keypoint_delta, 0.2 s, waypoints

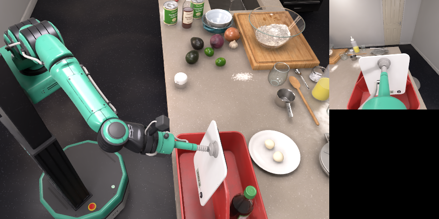R 135 626 361, 93 36 7, 8 -1 -100, 0. Camera 961, 0 78 62, 100 0 0

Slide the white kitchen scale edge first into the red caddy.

R499499497500499499499500499
